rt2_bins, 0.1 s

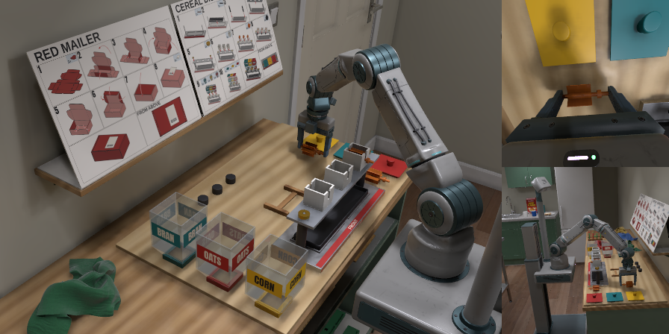R 573 -314 54, 0 0 -100, -100 -2 0, 85. Base. Camera -115 1111 967, 46 -71 -54, -82 -57 4

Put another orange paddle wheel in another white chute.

0 123 135 143 128 128 128 72 128 128 128
